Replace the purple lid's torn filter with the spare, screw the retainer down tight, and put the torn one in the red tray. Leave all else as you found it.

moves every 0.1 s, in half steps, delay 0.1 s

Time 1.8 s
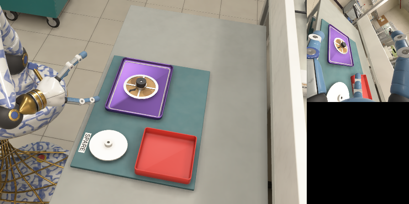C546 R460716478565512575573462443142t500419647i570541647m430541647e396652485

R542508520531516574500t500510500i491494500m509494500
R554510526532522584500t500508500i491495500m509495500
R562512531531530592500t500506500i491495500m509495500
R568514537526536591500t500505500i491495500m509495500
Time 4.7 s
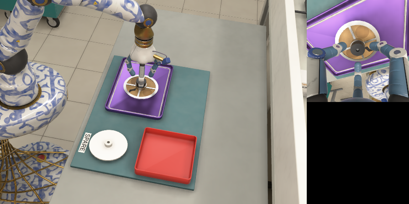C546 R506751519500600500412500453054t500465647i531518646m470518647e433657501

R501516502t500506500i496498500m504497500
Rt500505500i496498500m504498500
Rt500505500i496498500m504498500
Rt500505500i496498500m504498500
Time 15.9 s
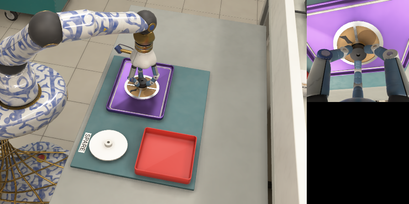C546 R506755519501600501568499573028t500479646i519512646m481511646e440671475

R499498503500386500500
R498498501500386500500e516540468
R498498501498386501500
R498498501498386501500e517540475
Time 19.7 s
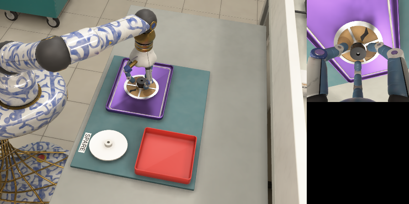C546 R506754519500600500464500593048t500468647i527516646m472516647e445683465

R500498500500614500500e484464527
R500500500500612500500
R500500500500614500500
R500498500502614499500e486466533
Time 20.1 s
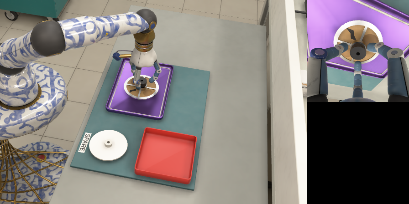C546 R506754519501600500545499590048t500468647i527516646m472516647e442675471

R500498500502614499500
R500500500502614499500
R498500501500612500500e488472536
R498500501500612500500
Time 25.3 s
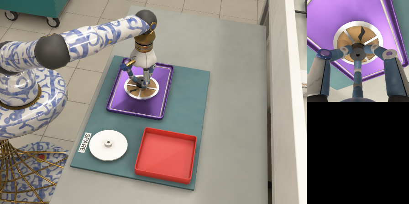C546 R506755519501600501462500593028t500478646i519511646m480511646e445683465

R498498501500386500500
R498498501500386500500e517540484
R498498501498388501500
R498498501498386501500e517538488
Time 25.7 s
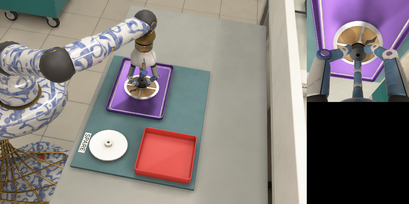C546 R506755519501600501406500535028t500478646i519511646m480511646e448691461

R498498501500386500500
R500498500500386500500
R500500500500394500500e513534494
R500498500500434500500
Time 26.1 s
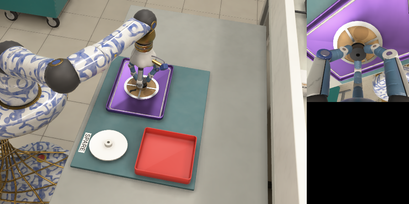C546 R506754519501600501411501454028t500478646i519511646m480511646e451699459

R500494500500474500500
R498490501
R500492500
R500494500
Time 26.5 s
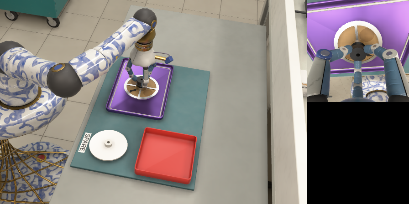C546 R506753519501600501429501430028t500478646i519511646m480511646e452701458

hold
hold
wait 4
R500502500
hold
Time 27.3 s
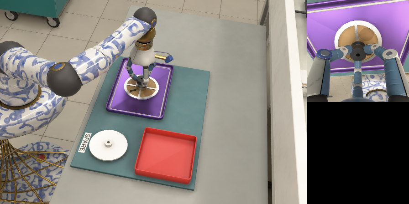C546 R506753519501600501428501430028t500478646i519511646m480511646e452701458

hold
hold
R504476500500516500500
R513458501500532500500
R546464505500540500500
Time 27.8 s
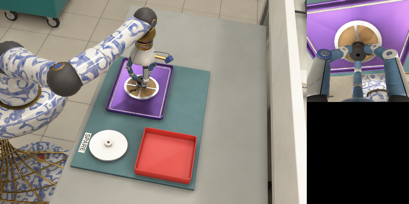C546 R506751519501600501426501433028t500478646i519511646m480511646e452700459

R582484511500540500500e545496554
R603496515500540500500e557508568
R606498516500540500500e560510578
R608500515499540498500e557512586
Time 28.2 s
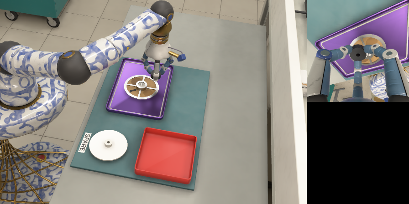C546 R521747521500600501410500457028t500478646i519511646m480511646e459698469

R608506515499540498500e556520595
R594526514499538498500e548530590
R577548511498540496500e541536576
R547562507498540496500
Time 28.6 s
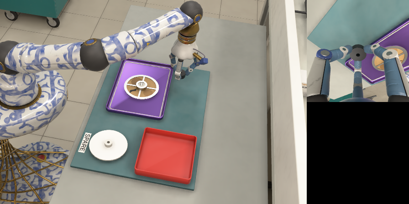C546 R543748524499600501401499485028t500478646i519511646m480511646e471702489

R521560502498536496500
R504544500499522498500
R500528500
R500514500
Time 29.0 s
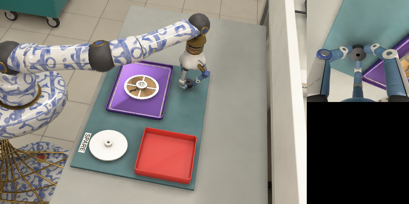C546 R549760525500600501400500509028t500478646i519511646m480511646e474708493

R500504500499500498500
hold
hold
R500502500t500522490i474482483m528485483
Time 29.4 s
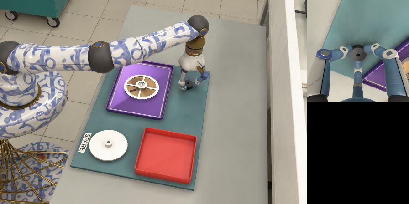C546 R549761525501600500401501510028t500478646i519511646m481511646e474708492

R502500499t500508497i491493496m510495496
R502496499t500499500i500500501m500500501
R500488500t500499500i501500500m499500500
R498466501t500499499i501500499m499501499
R494444501t500499499i501501499m499501499
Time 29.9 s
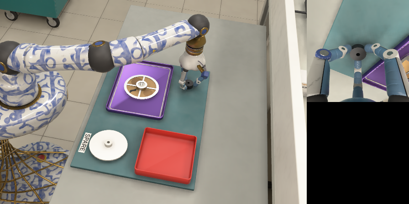C546 R549760525501600500401501510033t500476647i522512647m478512647e474708493

R472436497t500495499i504502499m496503499e486470484
R448440491t500487500i510506500m490506500
R424462486t500484500i513508500m487507500
R404486487t500489501
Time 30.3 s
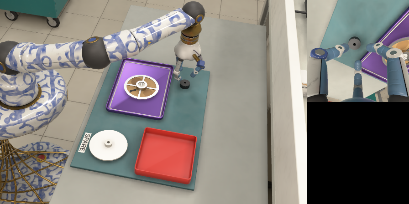C546 R542747524501600500401501510048t500467646i528516646m473516646e471701489

R394498484i506503500e441476408
R394500484e441482419
R399502486e443484432
R406506488e448486443
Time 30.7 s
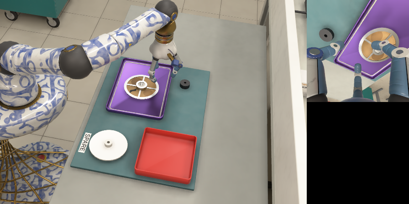C546 R520747521502600500401502510065t500459647i535520646m465520646e459695471

R425516490
R450524492
R477518497
R491506500
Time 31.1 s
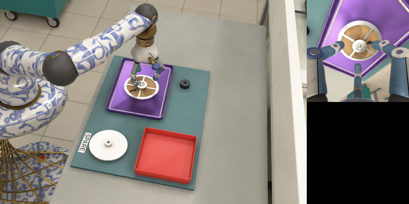C546 R507750519501600500401501510065t500459647i535520646m465521646e449693461

hold
hold
R500514500t500503499i498499500m502499500
R500530500t500505499i496498500m504498500
R502536499t500505500
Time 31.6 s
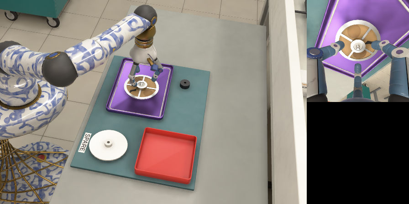C546 R506751519501600501401500510065t500460647i535520646m465520646e449694460

R502532499t500504500i496498500m504498500
R500524500t500504500i496498500m504498500
R500514500t500504500i496498500m504498500
R499506498t500504500i496498500m504498500
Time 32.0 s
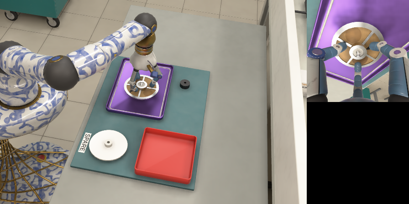C546 R506758519500600501400500510054t500466646i531518646m469518646e450696459

Rt500504500i496498500m504498500
Rt500504500i496498500m504498500
Rt500504500i496498500m504498500
Rt500504500i497498500m503497500
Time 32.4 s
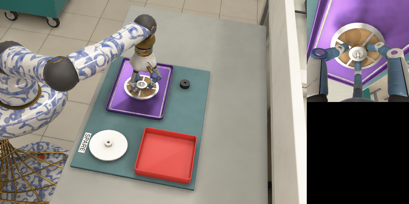C546 R506759519501600501400501510044t500470646i526515646m474516646e450696459

Rt500504500i497498500m503497500
Rt500504500i497498500m504497500
R500498500t500499500i496498500m499500500
R500494500t500501500i499500500m501499500
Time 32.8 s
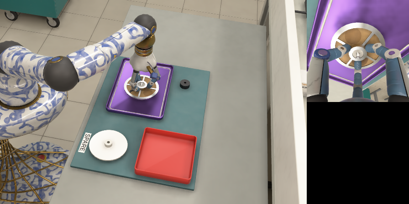C546 R506759519501600501400501510037t500474647i523513646m476514647e450696459

R500488500t500507497i492495496m509495496e503502501
R500472500t500513495i487492494m516491493e499496503
R500456500t500510496i490494495m513492494e496486506
R500448500t500504499i495497498m506496498
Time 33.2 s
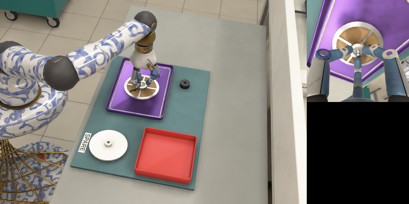C546 R506755519501600501401501510018t500482643i514508643m486508643e450696459

R498450501t500502501i497499500m502499500
R500470500t500494504i507504505m493504505
R500490500t500498504i504502505m496502505
Rt500500503i502501504m497502504
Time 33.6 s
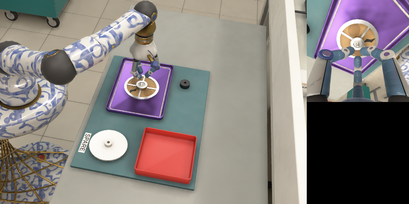C546 R506747519501600501400501510017t500482645i514508644m486508644e449692461

Rt500504500i498499501m502499501
Rt500506500i496498500m504498500
Rt500506500i495497500m504498500
Rt500505500m504498500
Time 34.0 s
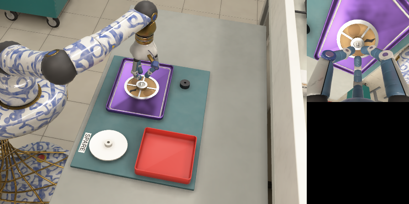C546 R506747519500600501400500510014t500486647i513508647m487508646e449692461

Rt500506500i495497500m504498500
Rt500506500i495497500m504497500
Rt500505500i495497500m504497500
Rt500499500i501500500m501500500
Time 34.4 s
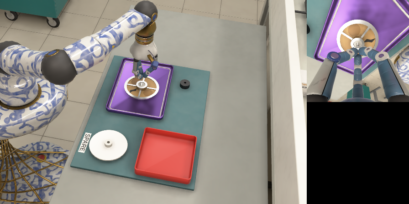C546 R506747519500600501400500510002t500493647i508505647m491505647e449692461

R500502500t500491499i507504499m494503500
R500504500t500485499i511506499m489506499
R500506500t500482500i515509500m485509500
R501506502t500482500i516510500m484510500
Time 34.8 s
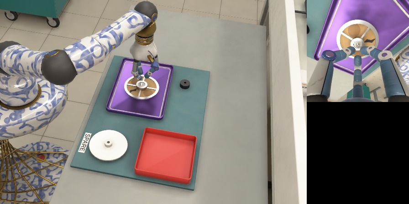C546 R506747519500600501400500510018t500482646i514508646m485508646e449692461

R501506502t500482500i517510500m483510500
R501506502t500486500i514508500m486508500
R500506500t500491500m491505500
R500506500
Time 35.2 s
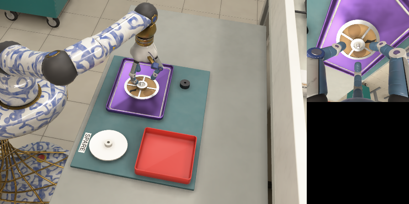C546 R506749519500600501401500510060t500461647i533519647m467519647e449693461

hold
hold
hold
R500516500t500505500i496498500m504498500
R500532500i496497500
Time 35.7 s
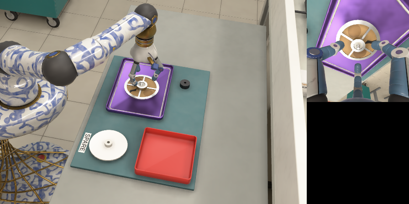C546 R506749519501600501401500510065t500459647i535520647m465520646e449693461

R500540500t500505500i496497500m504498500
R500538500t500505500i496497500m504497500
R500528500t500505500i495498500m504497500
R500516500t500505500i495498500m504497500
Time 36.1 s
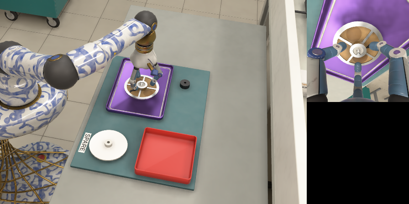C546 R506757519500600501401500510055t500465647i531518647m469518646e450696460

R500506500t500505500i495498500m504498500
Rt500505500i496497500m504498500
Rt500505500i496497500m504498500
Rt500505500i496497500m504498500
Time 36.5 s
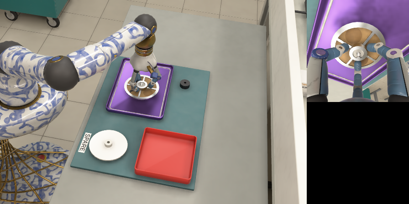C546 R506759519501600501400501510043t500471647i525515647m474515646e450696459

Rt500505500i496497500m504498500
Rt500505500i499500500m504498500
Rt500504498i495497498m504497498
Rt500510496i487493494m512493495
R498496501t500515492i479488489m519489490
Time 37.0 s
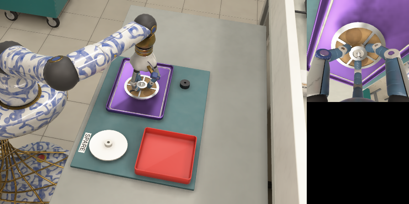C546 R506759519501600501401501510036t500475647i523513647m477513647e450696459

R498486501t500511495i485491493m514492494e500500500
R500470500e499494503
R500456500e496486506
R500446500t500511496i485491493m515492493
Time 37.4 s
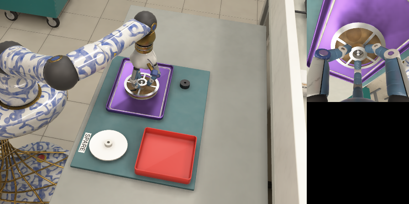C546 R506755519501600501401501510034t500476646i522513646m477513646e450696459

R500448500t500513495i483490492m517491492
R500468500t500515494i481488491m519490491
R500488500i480488490m520489490
hold
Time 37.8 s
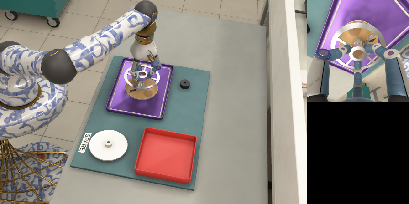C546 R506746519501600501400500510033t500476646i521513646m478513646e449692461

Ri481488490
R502500499
R519500489500502500500
R541498479500504500500
R562498467500506500500
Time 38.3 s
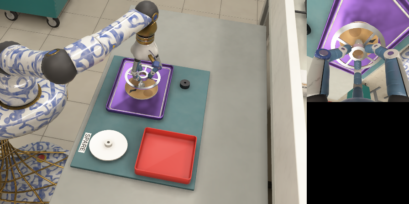C546 R508747518500600501401500510033t500476646i521513646m478512646e449692462

R578500460500506500500
R588500456500506500500e538526526
R593500453499506498500
R592500452499506498500
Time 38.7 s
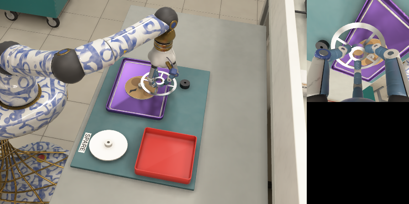C546 R523746510500600501401499515033t500476646i521513646m478512646e456696466

R591504454499506498500
R578526460499506498500
R561550470
R537560481498504496500
